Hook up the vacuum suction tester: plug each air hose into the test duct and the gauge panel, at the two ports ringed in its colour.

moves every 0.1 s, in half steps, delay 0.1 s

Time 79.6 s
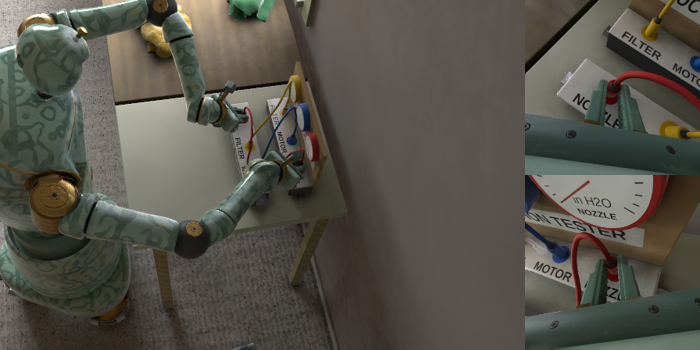C562 R565896469559563551566499425015e490842387 L522898510557571540558500418015e462822543

R498540498496500508500 L498532498496500506500
R498546498494500508500 L498538498494500508500
R498554498494500508500 L498544498
R498558498494500510500 L498548498
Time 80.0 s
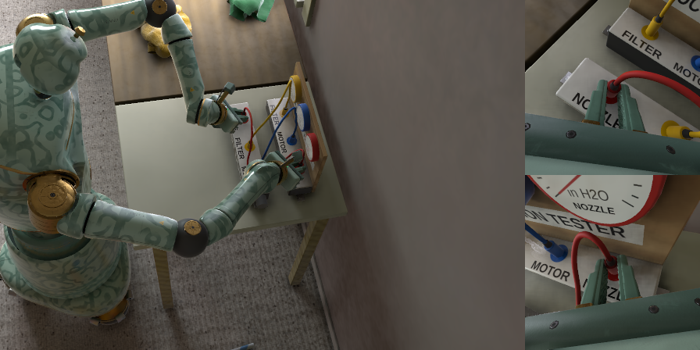C562 R565898469559563550566499425015e490843388 L522899510558571541558499418015e462823543

hold
L498540498
hold
hold
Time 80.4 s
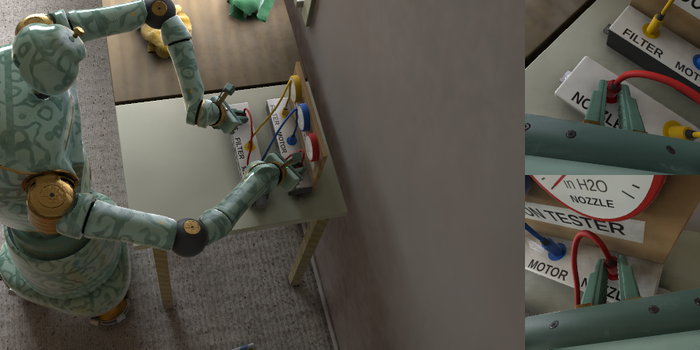C562 R565899469559563551566499425014e490844389 L522900510558570541558499419015e462824543

R498530498496502508500 L498526498494500510500
R498512500498502506500 L498512500496500508500
R498500500 L498502500498500506500
R498494500500500504500 L498496500498500502500
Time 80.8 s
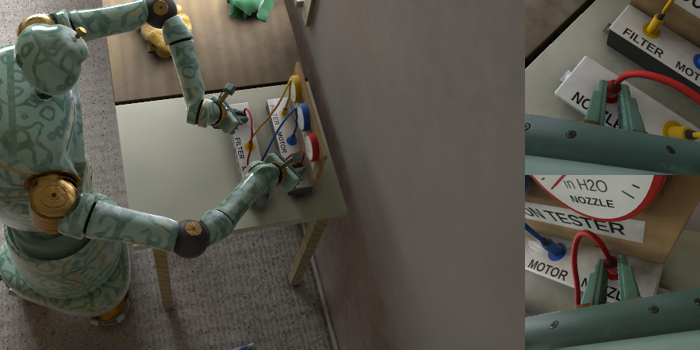C562 R565899469559563550566499425014e490843387 L522900510557571540558500419015e462824543

R498492500 L500494500
hold
hold
hold
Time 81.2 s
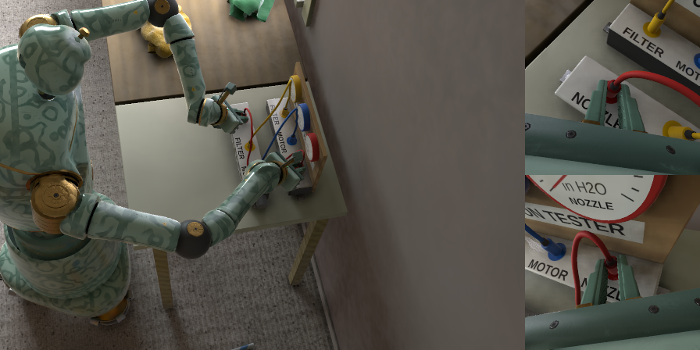C562 R565899469558564550566499425014e490843387 L522900510557572540558500418015e462823544

R498492500502500500521 L498494498500500500520
hold
hold
hold
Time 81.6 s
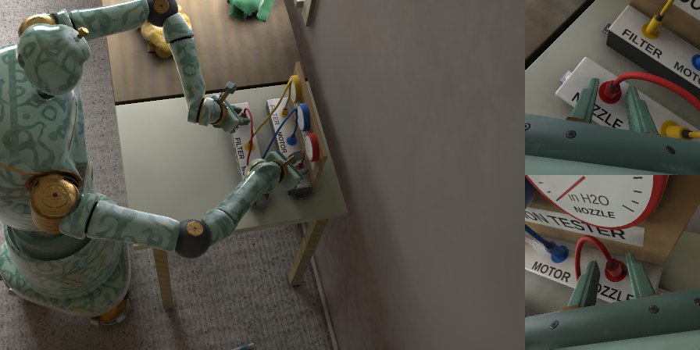C562 R565897469558564551566500425035e490842387 L522899510557572540558500418035e462823544

R492500492 L494500498
R479492479 L484494490
R467486463 L472490483
R461482451 L465486479
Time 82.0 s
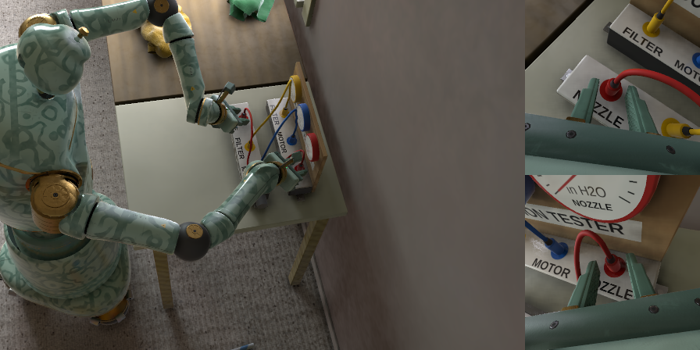C562 R564897467558564550566500425035e490842384 L521899509557572540558499418035e462822543

R462478441 L459484479
R464476433 L457480479
R470476431498500500500 L454478483e498468492
R476478429 L454476489
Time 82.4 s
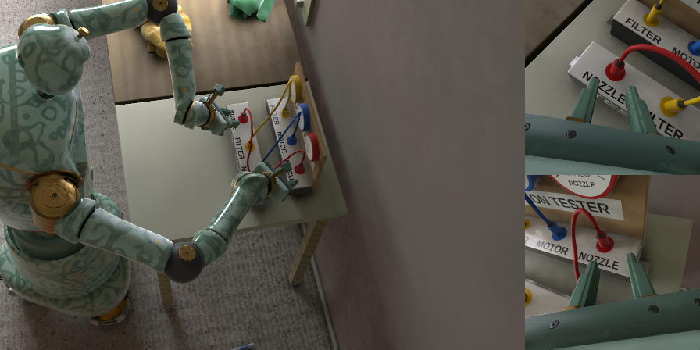C562 R557893457558564550566500424035e486839370 L514896506557572540558500418035e462819542

R482476427 L456476497
R486478428 L458474503
R490478434 L464474507
R494484446 L470478509
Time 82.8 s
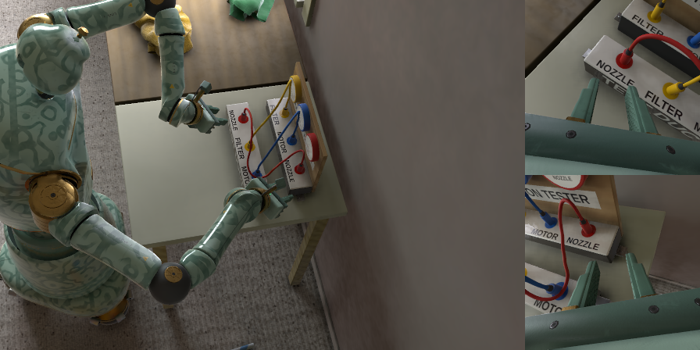C562 R552888441558564550565500424035e480834356 L504890504557572540557500418035e460812542

R497490466 L482486507
R498496484 L492494504
L498498502
hold
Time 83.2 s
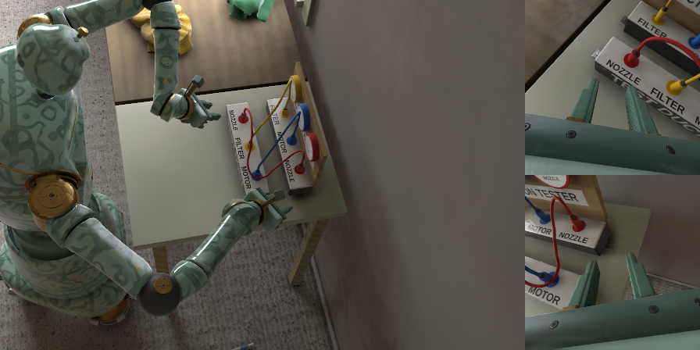C562 R551886433558564550566500425035e476832351 L500887505557572540558500418035e459808544

hold
hold
hold
hold
